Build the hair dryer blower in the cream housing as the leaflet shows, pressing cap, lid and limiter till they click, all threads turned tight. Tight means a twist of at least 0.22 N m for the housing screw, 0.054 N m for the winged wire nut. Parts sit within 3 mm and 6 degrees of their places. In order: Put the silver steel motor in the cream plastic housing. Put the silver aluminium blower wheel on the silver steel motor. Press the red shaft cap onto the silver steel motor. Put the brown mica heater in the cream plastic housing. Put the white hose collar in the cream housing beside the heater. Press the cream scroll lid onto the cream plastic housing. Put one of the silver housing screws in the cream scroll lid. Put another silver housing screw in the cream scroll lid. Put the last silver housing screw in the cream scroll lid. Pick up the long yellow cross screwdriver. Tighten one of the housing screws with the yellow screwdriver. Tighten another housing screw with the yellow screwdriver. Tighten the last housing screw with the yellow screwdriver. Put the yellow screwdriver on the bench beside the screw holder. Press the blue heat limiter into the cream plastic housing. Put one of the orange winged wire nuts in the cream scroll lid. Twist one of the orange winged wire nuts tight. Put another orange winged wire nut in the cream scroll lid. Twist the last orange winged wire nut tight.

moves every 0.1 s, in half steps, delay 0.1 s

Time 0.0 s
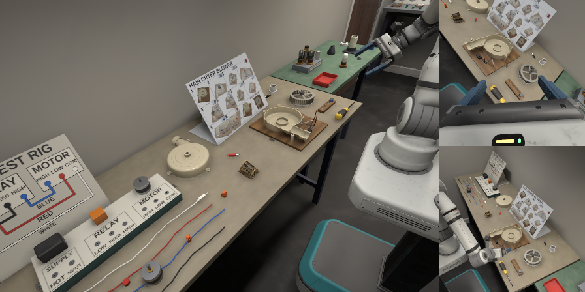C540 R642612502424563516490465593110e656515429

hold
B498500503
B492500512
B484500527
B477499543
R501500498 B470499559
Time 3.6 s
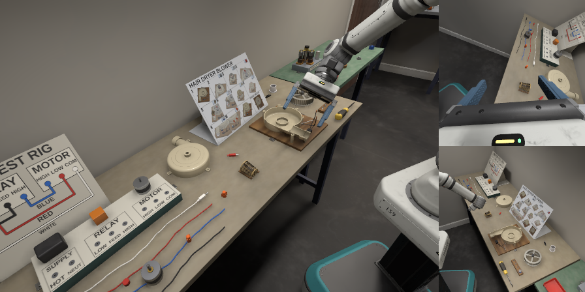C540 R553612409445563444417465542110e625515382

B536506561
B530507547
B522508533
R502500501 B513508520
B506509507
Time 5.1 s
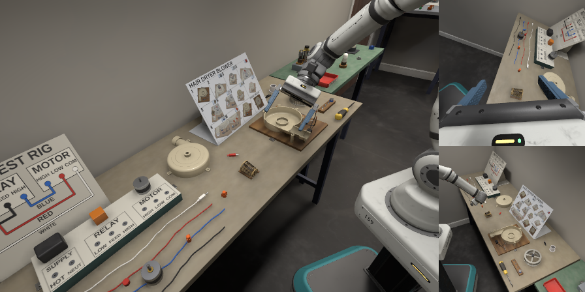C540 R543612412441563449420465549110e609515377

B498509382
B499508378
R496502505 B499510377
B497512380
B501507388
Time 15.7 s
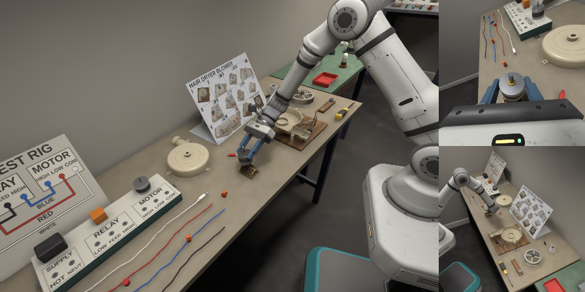C540 R512652418438557446447520582052e579540411

R574496605502524505500
R574496605504522506500
R574496605506522506500
R574496605509522505500
R574496605509522505500
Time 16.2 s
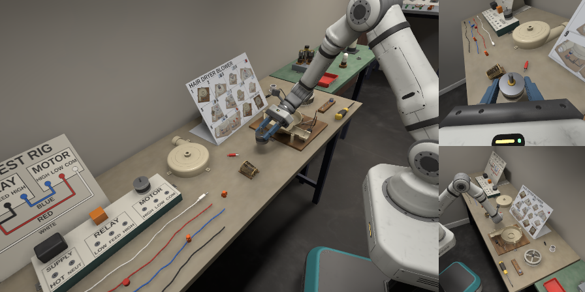C540 R531651445426555462464514592052e595540422

R574496605511522506500
R573496607511520506500
R574498605513520506500
R574502605513518505500
R570510598509518503500
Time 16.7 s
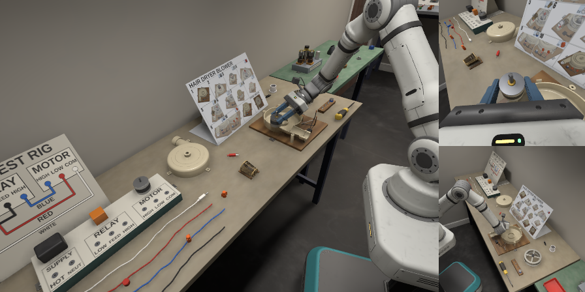C540 R551651472418554482481504598052e610542430

R561518586508516503500
R545532562504512501500
R526536536
R511526517
hold
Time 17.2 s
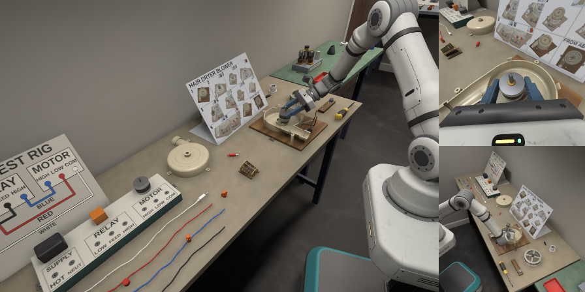C540 R563658489416554492491500600052e618550438

hold
hold
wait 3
R499496497
hold
hold
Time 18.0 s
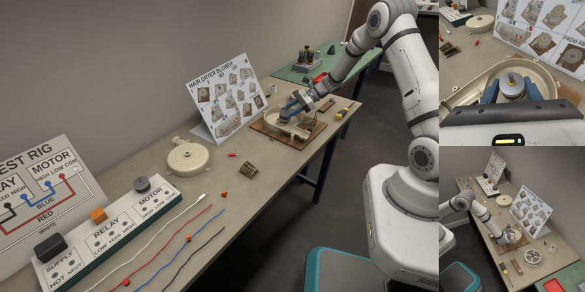C540 R563658489416554493491500600052e618551439

hold
hold
R499502504
R496504505
R494506506
R494506506
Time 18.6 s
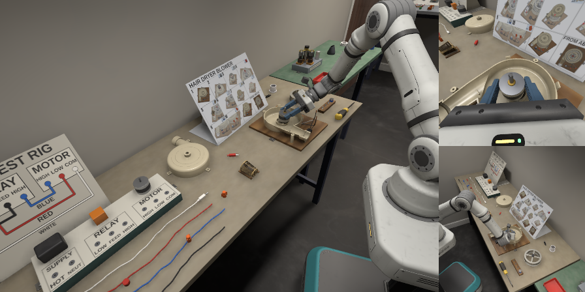C540 R562659490416554492491500600052e618552439

R496506507
R496506507
R499506504
R500508500
R502510501
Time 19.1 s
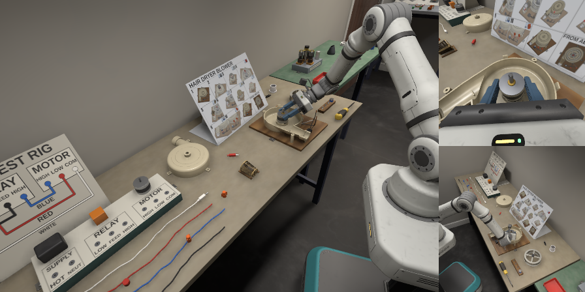C540 R561661491416554492491500600052e617554441

R500510500
R500510500
R500508500
R502508501
hold
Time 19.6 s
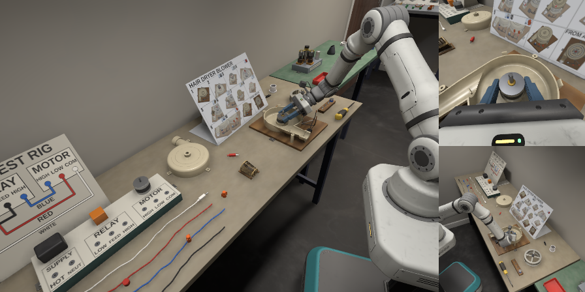C540 R561664491416554493491499600052e617556442

R500498500
hold
hold
R501498498
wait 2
R500500500500500500510
R501500498
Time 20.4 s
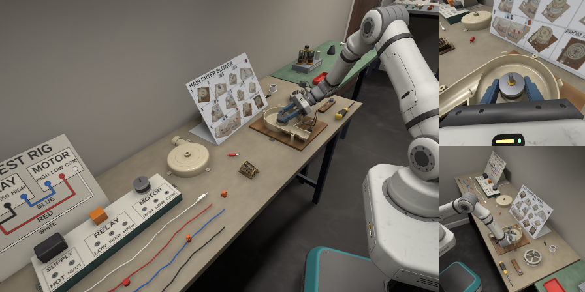C540 R561664491416554493491499600052e617556442

hold
hold
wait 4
R502500501
hold
hold
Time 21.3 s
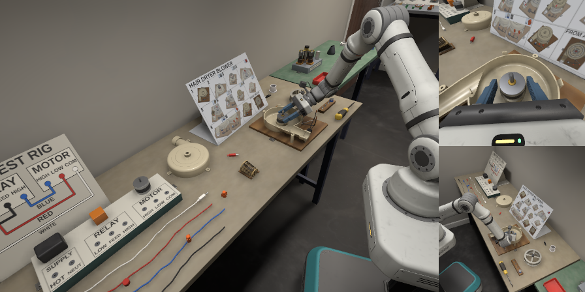C540 R561664491416554493491499600062e617556442

hold
R508478503
R518458508500502500500
R539450528500508500500
R556458547500518500477
R562470561500526500500
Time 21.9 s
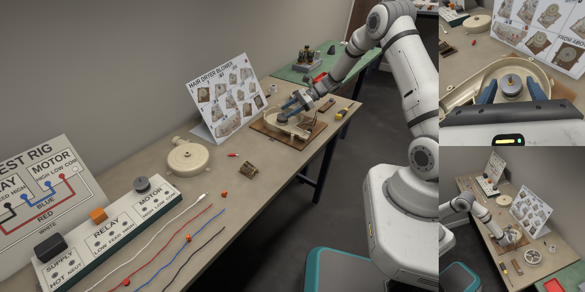C540 R565658493416554495493500600062e620552440

R559482562500532500500
R557492564500536500500
R557496564500536500500
R557498564500536500500
R556500565500536500500
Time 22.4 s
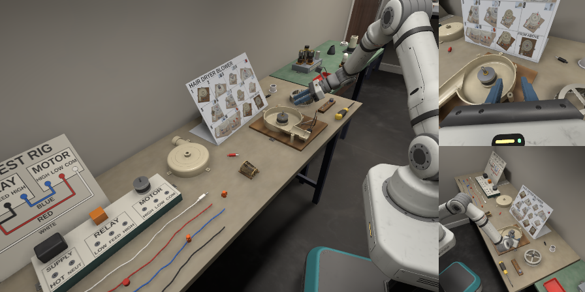C540 R581653510418554518521500598039e628550439

R558502566501536498500
R557504568501536498500
R555504567500536500500
R553508569500536500500
R548512569500532500500
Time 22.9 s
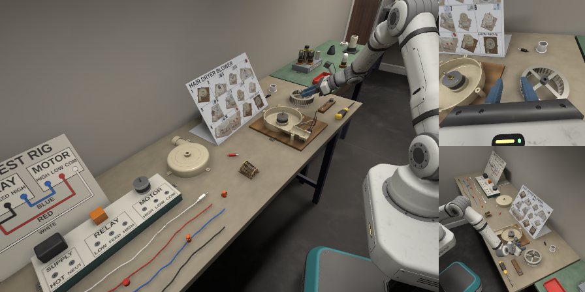C540 R595654527428554543551500586039e634552440

R541516567500528500500
R523520556501518498500
R507520542501508498500
R499512523
R499504508
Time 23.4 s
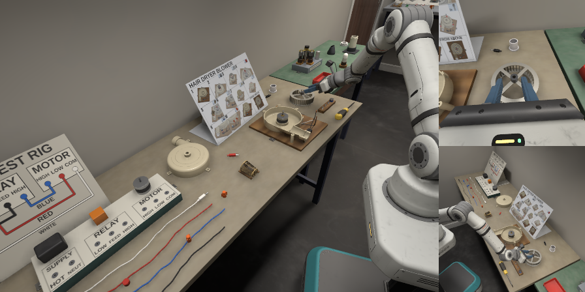C540 R604658542438555556567500574039e635559444

hold
hold
R486512510
R476524521
R473528523
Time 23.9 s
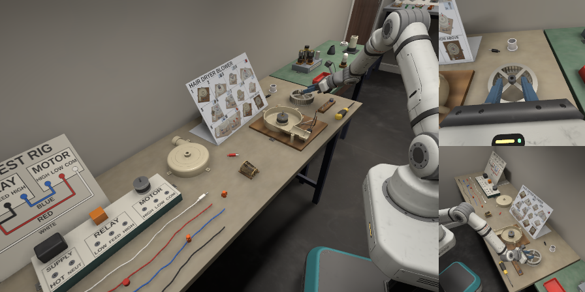C540 R603659544438555556567500574039e634561445

R480520516
R491508508
hold
hold
R500498500500500500462
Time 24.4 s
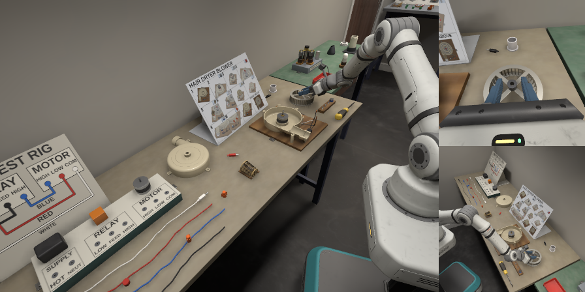C540 R599664547438555556567500574039e632566448

hold
hold
R500500500
hold
hold
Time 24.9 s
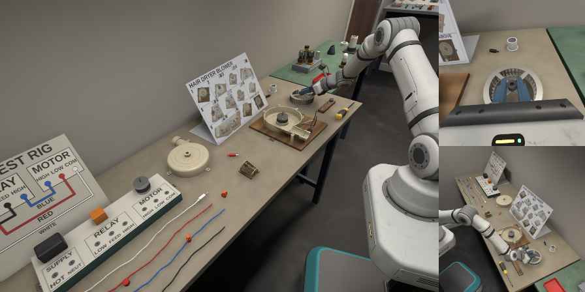C540 R599663547438555556567500574020e632566448

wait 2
R500482500
R499462497
R494434492
R489416483
R479408470
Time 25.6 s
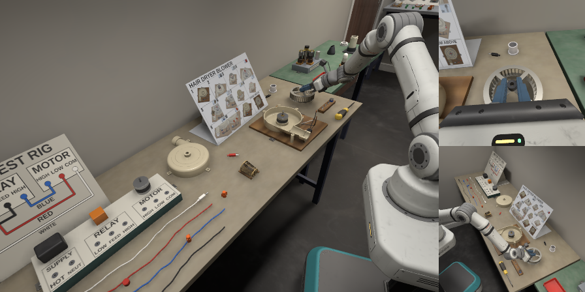C540 R598656547438555556567500574019e632561446

R469414454500502500500
R457430439
R450446428
R445466420
R444480416
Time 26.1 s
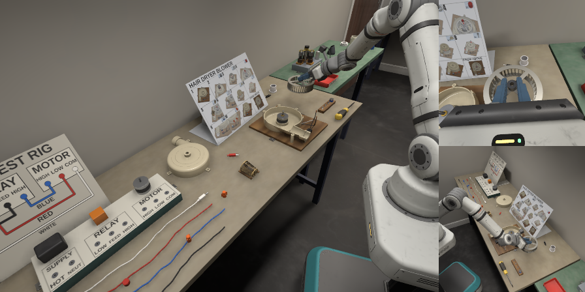C540 R589636534439555557568500573019e627542432

R441492412500502500500
R441498412
R441502412
R442506415
R442512415
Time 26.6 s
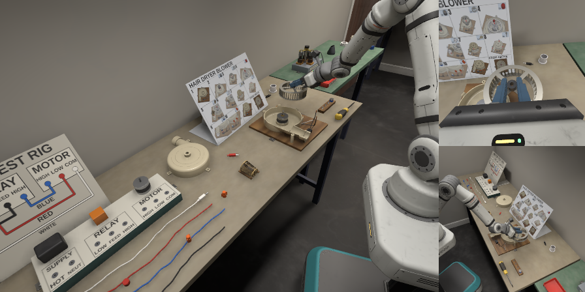C540 R574634512439555558569500573019e619530419

R444520417500502500500
R457540435
R471556456
R486560480
R496550492
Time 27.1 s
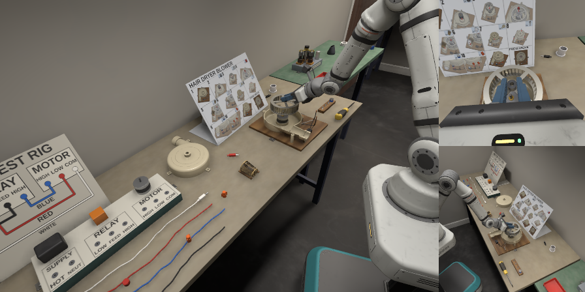C540 R562642493440555559570499572019e610529415

R501528498
hold
hold
hold
R500502500
R500506500
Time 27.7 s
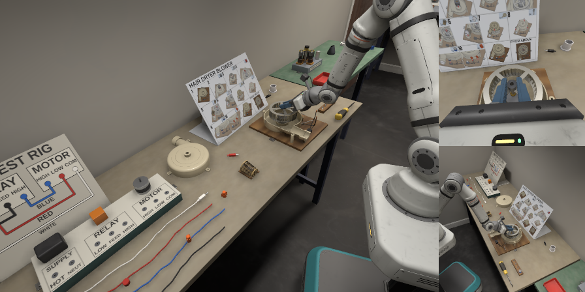C540 R561649492440555558569500572019e609533420

R500510500497498501500
R500510500
R500510500500500500500
R501510498
R501512498
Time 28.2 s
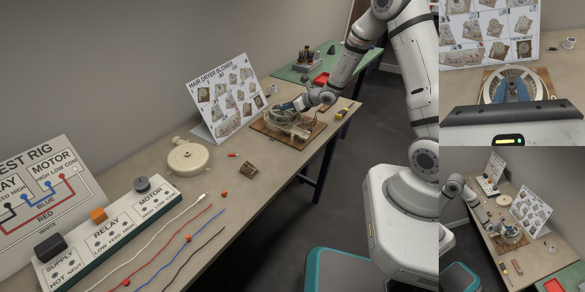C540 R561651493439555557569500572019e608534422

R500512500
R500512500
R500512500
R500512500
R500510500
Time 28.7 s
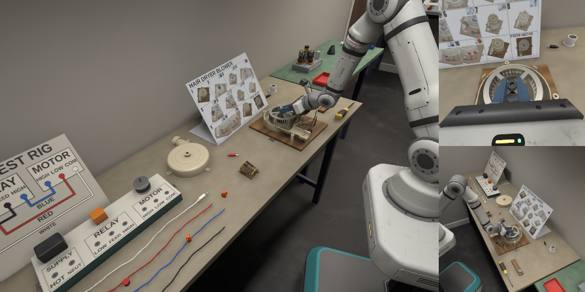C540 R561655492440555558569500572019e607537424

R500510500
R501512498
R500512500
R500510500
R500506500
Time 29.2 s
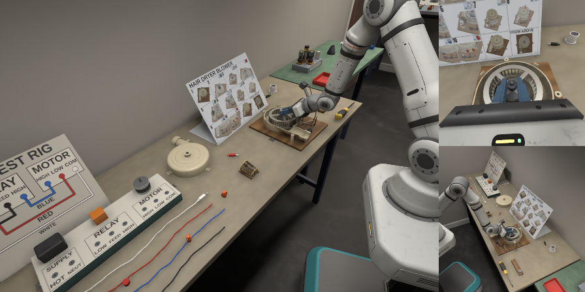C540 R561658492439555558569500572019e607539426

hold
hold
R500502500498500499510
R500500500
R500500500500500500500
hold
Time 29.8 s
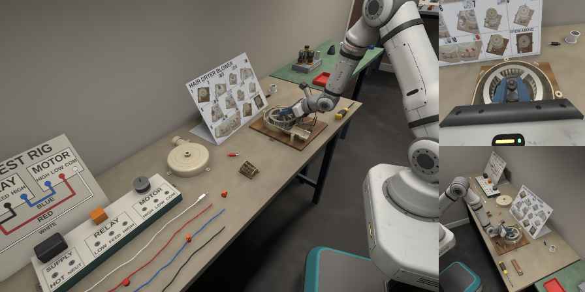C540 R561658492439555557569500572023e607539426

hold
hold
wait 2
R504474489
R501450473500498500500
R478446442500490500500
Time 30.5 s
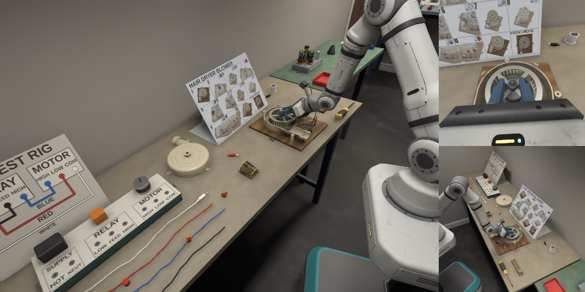C540 R561655491439555558569500572029e607538425

R449462413498484499507
R429482398494480498500
R422496393493478496500
R422506395491478495500
R419512396491476495500
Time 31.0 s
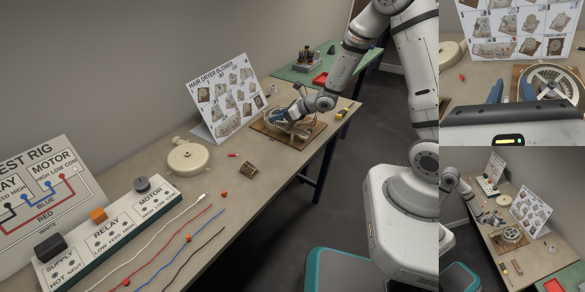C540 R546649468433558546557502582036e603528411

R419512396491476495500
R421512397493476496500
R422510395494474494500
R422510395496474494500
R421510397495474496500
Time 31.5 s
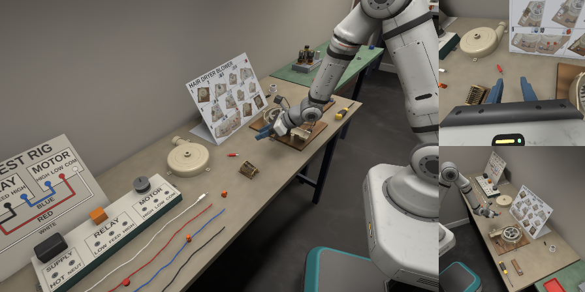C540 R525651441428564527538505592036e591527401

R421512397497474497500
R421512397497474497500
R421510397499474497500
R423508398499476497500
R423510398499476497500
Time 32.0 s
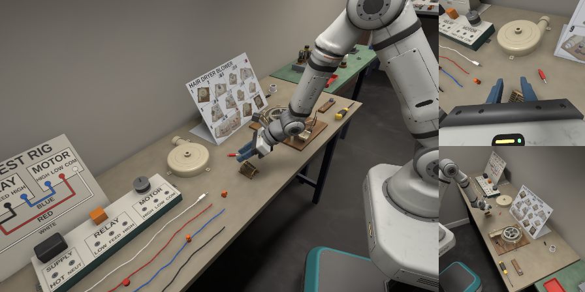C540 R504654414426567509517505598036e578529391

R423510398500476500500
R423510398500478500500
R423508398500478500500
R421508397499480502500
R422508400501480503500
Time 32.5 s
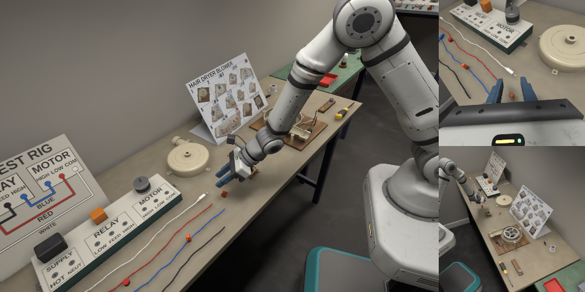C540 R484657387427568494497505600036e567533379

R422508400501482503500
R422508400501482504500
R422508400500484506500
R422508400500484506500
R422508400500486506500
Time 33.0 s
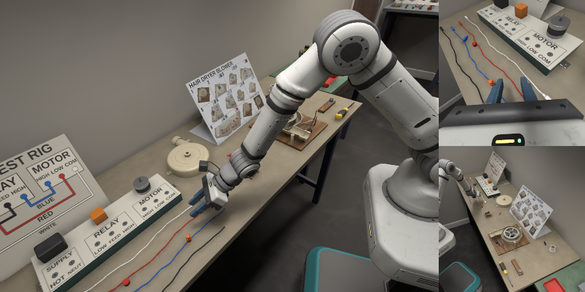C540 R463659361426565484482504598036e556540367

R422508400500488506500
R422508401499488508500
R419508403499488510500
R420510405498488512500
R422514412498490512500
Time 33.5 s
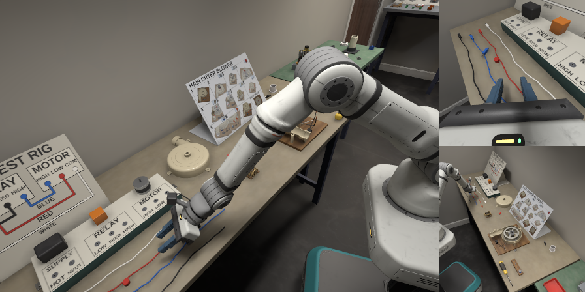C540 R442662335424560475470503596036e546552354

R427518422498490512500
R439520443499494510500
R453518465499496510500
R474510483
hold
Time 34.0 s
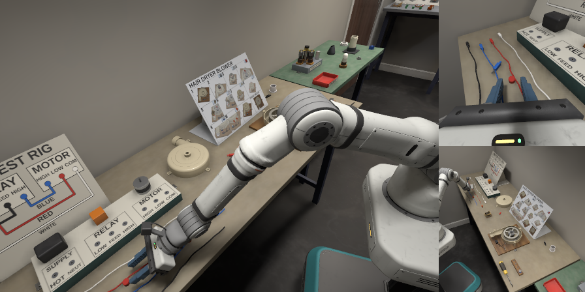C540 R426667319421553469464501593036e538568346

hold
hold
hold
hold
R499498502
R499498504
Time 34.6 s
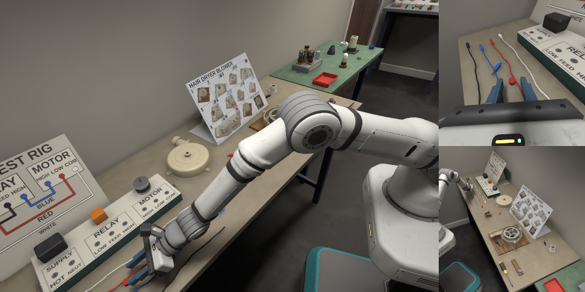C540 R426667319421553469464501593036e537569345

hold
hold
hold
R486514491
R474528485
R474534485
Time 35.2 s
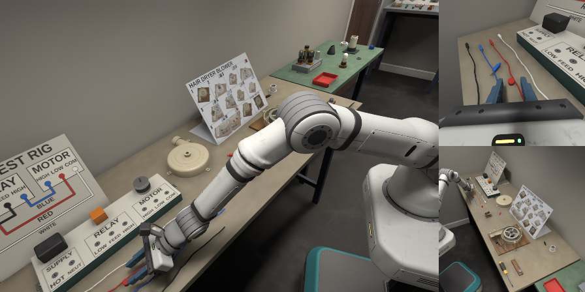C540 R424667319421553469464501593036e536571345

R480522491
R491508497
R496504499
hold
R500500500500500500464
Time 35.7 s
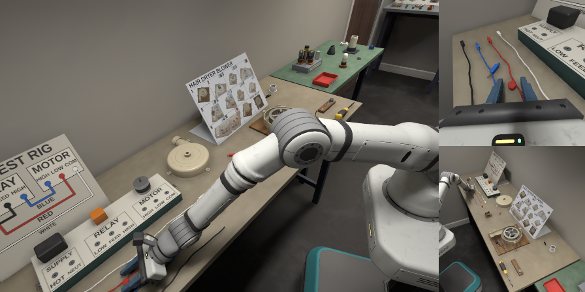C540 R420673316421553469464501593036e534578344

R502498501
hold
hold
hold
hold
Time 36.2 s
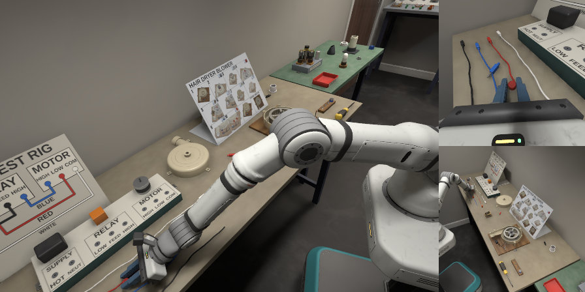C540 R420672317421553469464501593018e534578344

hold
hold
R502478501
R504454506
R516422520500502500500
R531410540500504500500
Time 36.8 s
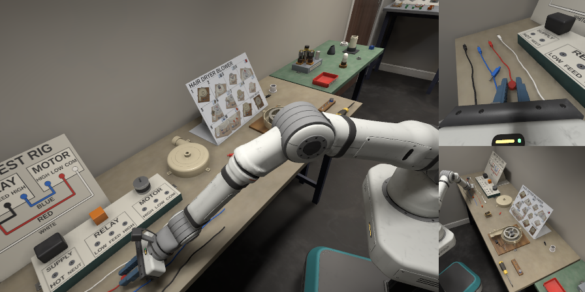C540 R421666317421553469464501593017e535574344

R548416563501506498500
R566436579502508494500
R576460593501510492500
R580478599501510492500
R582492602501510492500
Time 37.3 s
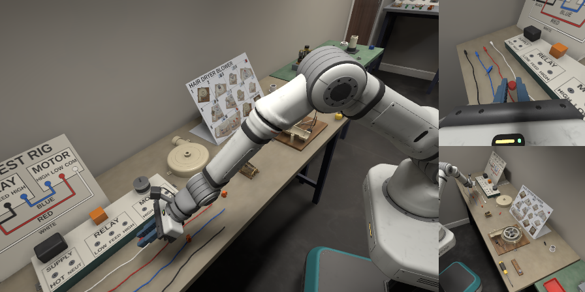C540 R436649336421556475471501596017e546552353

R582496602501512492500
R582498602501512492500
R582498602501514492500
R581498604501514492500
R581498604500516494500
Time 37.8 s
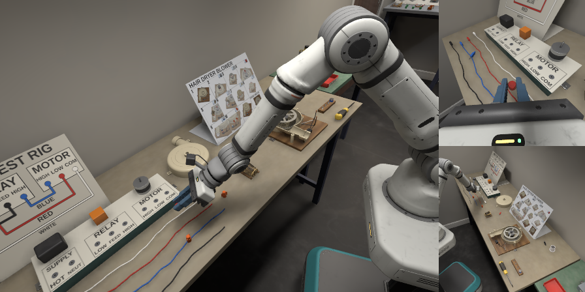C540 R457648363422561484482503598017e557539364

R581498604499516496500
R581498604499518497500
R581496604499518497500
R581496604499520497500
R581496604499520497500
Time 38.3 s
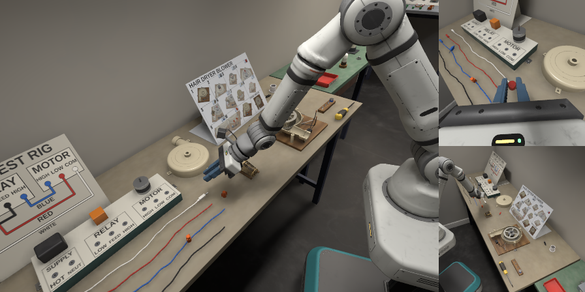C540 R479647389422563495497504600017e568531376

R581496604499522497500
R581496604500522500500
R581494604502524501500
R581496604501524503500
R580494605501524503500
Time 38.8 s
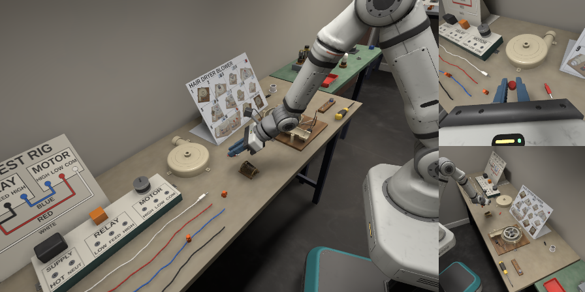C540 R500646416423563510516505599017e580526387

R580494605501526503500
R580494605501526503500
R580494605503526503500
R580494605505526504500
R581494604505526504500
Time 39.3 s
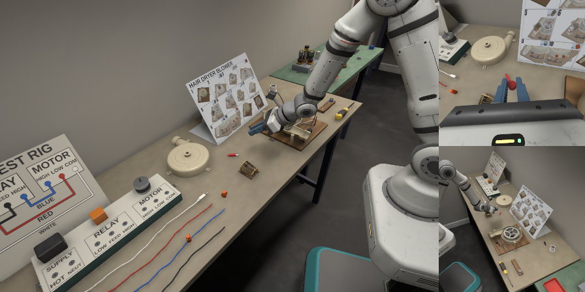C540 R521644443425560528538504593017e591525397

R581494604505526504500
R582494606507524504500
R582494606509524505500
R583496604509524505500
R581500604507524504500
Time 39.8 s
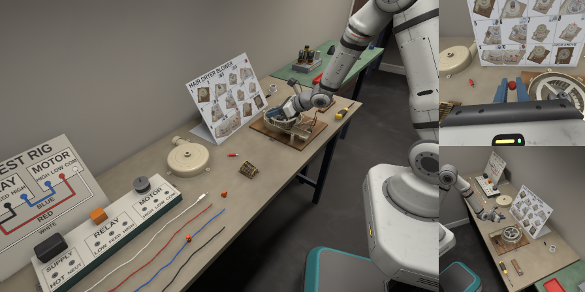C540 R543643470431555547557502582017e601526407

R577508598506522502500
R568518586504518501500
R549532561500514500500
R530538536496508499500
R512526515
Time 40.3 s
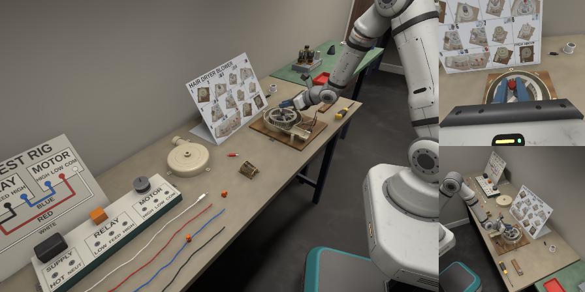C540 R560648491438553558569501573017e608532418

R503510503
R500500500500502500500
hold
hold
hold
hold
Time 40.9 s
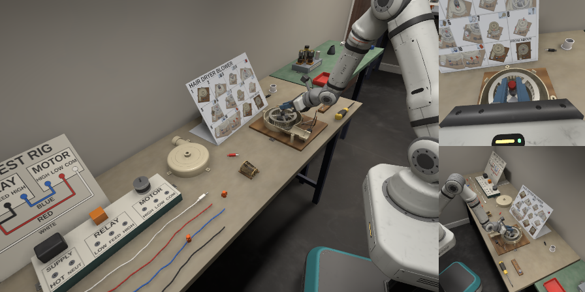C540 R561650492439553559570501572017e608534421

R501498498
hold
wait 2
R500502500
R502504501
R502508501
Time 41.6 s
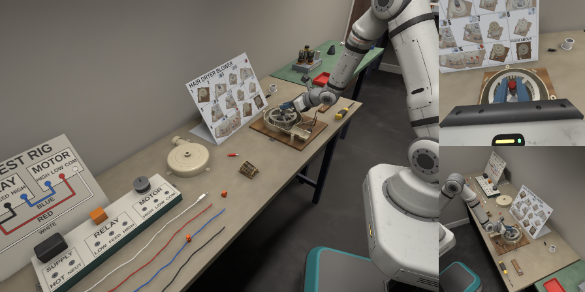C540 R561650492439554559570501572017e608534421

R502510501
R501512498
R501512498502500501500
R500512500
R500512500
